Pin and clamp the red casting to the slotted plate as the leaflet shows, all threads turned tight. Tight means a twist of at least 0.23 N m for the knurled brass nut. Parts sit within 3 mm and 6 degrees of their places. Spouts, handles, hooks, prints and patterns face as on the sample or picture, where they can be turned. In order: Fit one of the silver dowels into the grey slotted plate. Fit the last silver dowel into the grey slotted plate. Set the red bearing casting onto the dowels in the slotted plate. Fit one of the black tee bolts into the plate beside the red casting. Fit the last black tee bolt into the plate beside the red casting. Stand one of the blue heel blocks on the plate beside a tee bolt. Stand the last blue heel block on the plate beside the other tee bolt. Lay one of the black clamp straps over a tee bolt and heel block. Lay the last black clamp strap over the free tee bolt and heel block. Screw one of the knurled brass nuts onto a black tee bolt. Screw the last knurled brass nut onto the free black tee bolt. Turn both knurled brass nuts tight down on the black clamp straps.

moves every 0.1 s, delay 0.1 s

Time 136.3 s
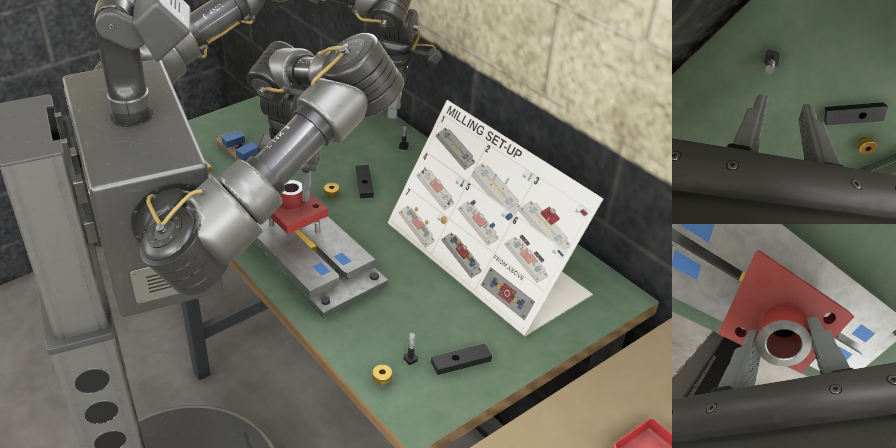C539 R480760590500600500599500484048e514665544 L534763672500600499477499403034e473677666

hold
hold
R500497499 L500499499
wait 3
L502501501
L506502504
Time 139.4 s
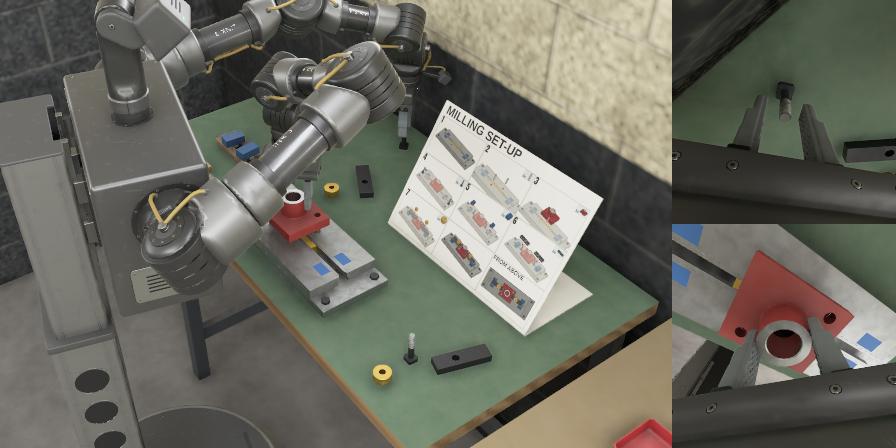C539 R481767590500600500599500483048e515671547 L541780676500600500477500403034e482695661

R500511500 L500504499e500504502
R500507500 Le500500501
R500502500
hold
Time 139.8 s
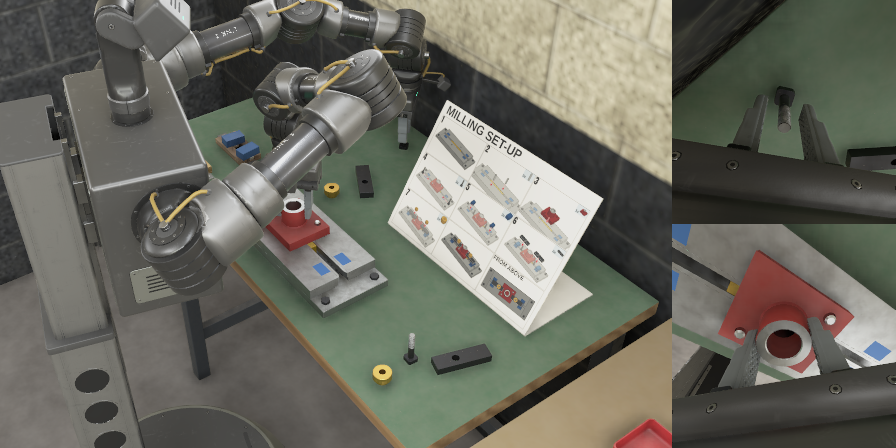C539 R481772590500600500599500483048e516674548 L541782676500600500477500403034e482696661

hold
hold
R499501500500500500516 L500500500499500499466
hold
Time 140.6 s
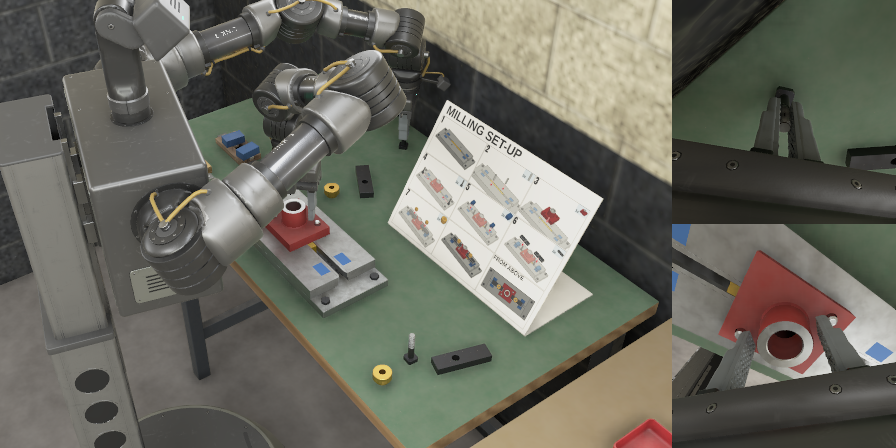C539 R481772590500600500599500483064e516675548 L541782676500600500477500403010e482696662

R500497500 L500497500
R500493500 L500492500
R500485500 L499483500500501500500
R500475499500499500500e496479492 L498472499500503500500
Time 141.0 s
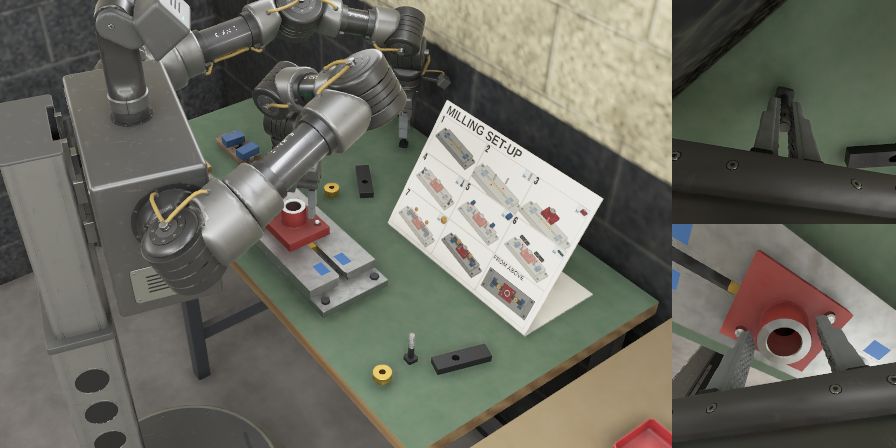C539 R481769590500600500599500483064e516673547 L541779676500600500477500403010e481694662

R505469495500497500500 L492465495500506500500
R512469490500495500500 L481464489500509500500
R523476481500493500470 L468470481500514500500e469464528
R533487473500491500500 L457480474499517500500
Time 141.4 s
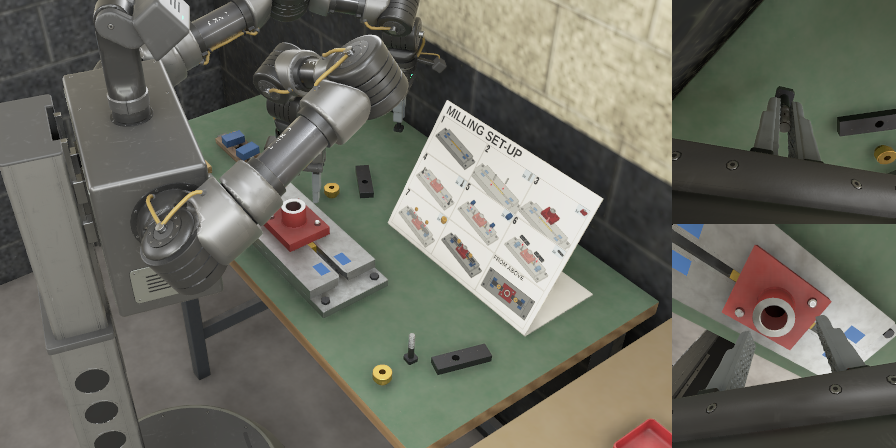C539 R486757586500600500599500490064e517663538 L534765672501600500464501407010e473681668

R541497467500489500500 L448488469499519501500
R547503463500489500500 L442492466499520501500
R549505461500489500500e521501452 L440493465499521501500e465487525
R551506460500489499500e518501451 L438494464499521501500e468488519
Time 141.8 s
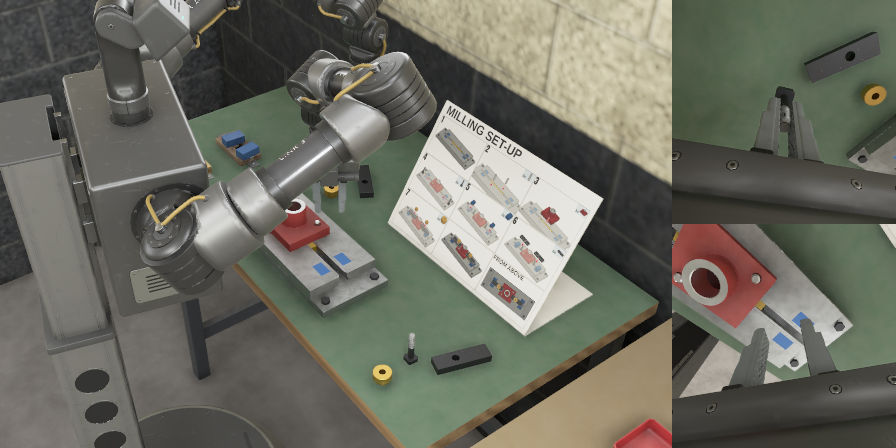C539 R505757572499600500600501505034e527663519 L511761658501600500440500420010e457674681

R550506460500489499500e515503453 L442494465499520501500e474489513
R550506459499489499500 L446495468499518501500
R550506460499489500500 L458496475500514501500
R551506461500489500500 L471498483500509501500
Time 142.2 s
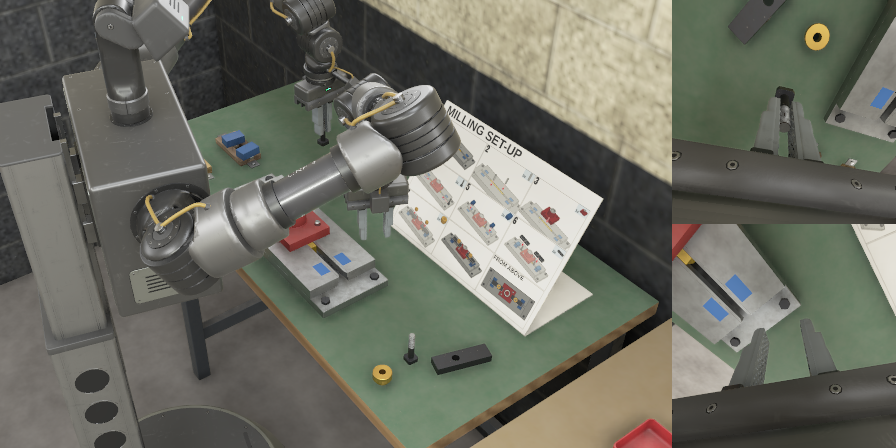C539 R526760555500600500598500521034e533665500 L490759645501600500422501438010e448670685

R551506461500489500500 L484499490499505501500
R550506461500488499500e502504465 L493500495
R549506461500488499500e500503470 L498500499500501500500
R550505461500489499500
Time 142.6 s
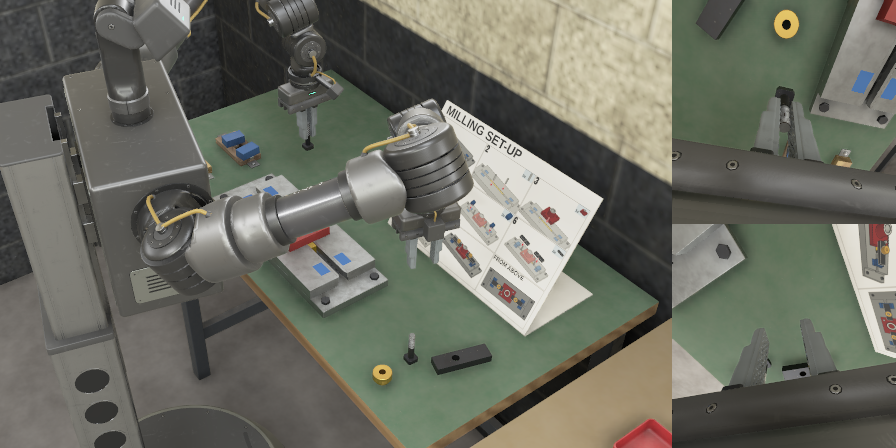C539 R545762541499600500594500535034e535668487 L486759642500600499419500442010e447670686

R548505462500489499500
R543505466500490499500e503513482
R535505473499492499500e503513487
R523503482499495499500
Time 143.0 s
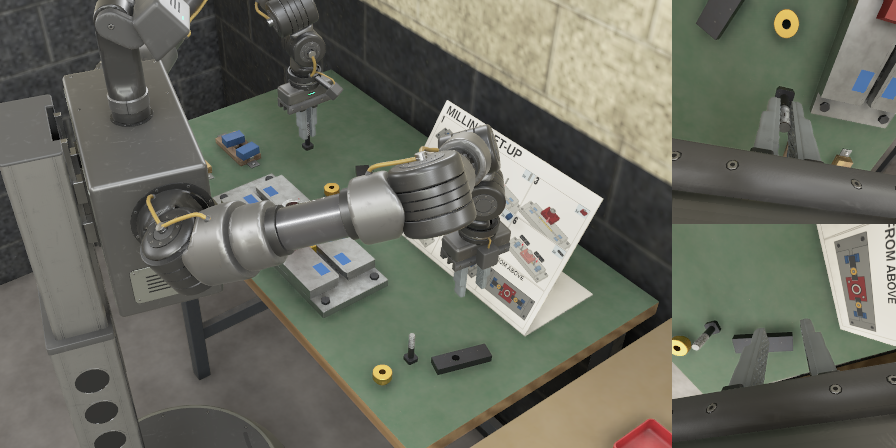C539 R565765526500600500587500549034e536673476 L486759642500600500419500442010e447670686

R513501491500497500500
R505499497
hold
hold
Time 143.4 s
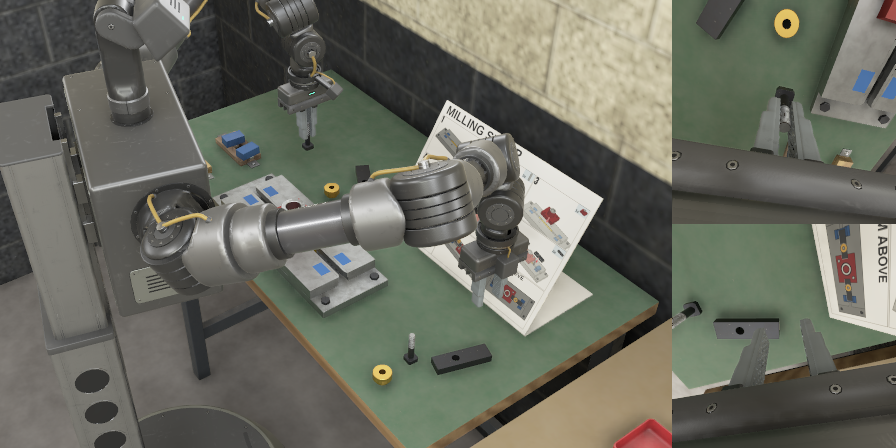C539 R569765523500600500586500551034e536674475 L486759643500600500419500442010e447670686

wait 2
R499500501 L500500500
hold
R500500501 L500500500
hold
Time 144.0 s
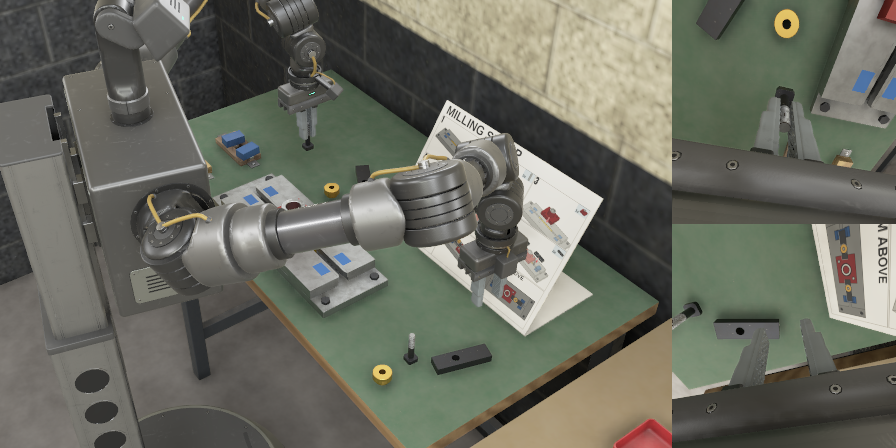C539 R569765523500600500586500551034e536674475 L486759643500600500419500442010e447670686

hold
hold
B497500500
B486500500
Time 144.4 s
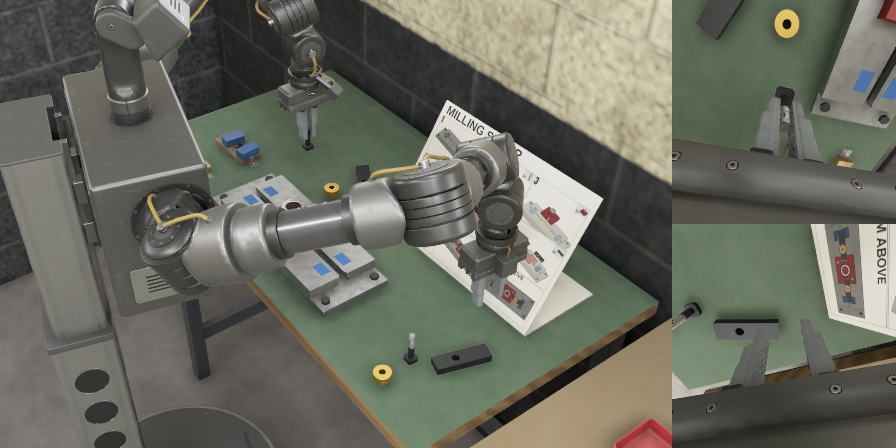C539 R569765523500600500586500551034e536674475 L486759643500600500419500442010e447670686

B471500500
R496497499500500499500 B457500499
B449500499
B446500499
